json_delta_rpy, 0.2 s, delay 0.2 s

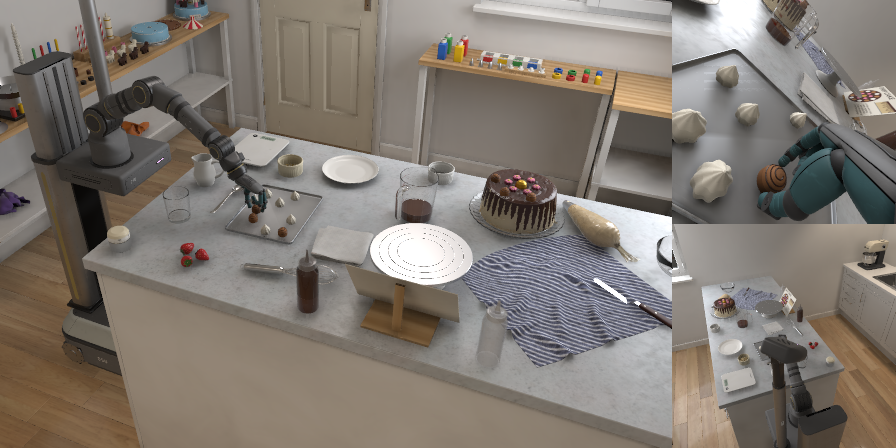R 676 -67 25, 0 0 -100, 99 -11 0, 22, tips 12 16 104, 13 63 105, 6 36 62. Base. Camera 1575 -1576 1162, -31 76 -57, 92 39 1

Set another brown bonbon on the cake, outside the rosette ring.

{}
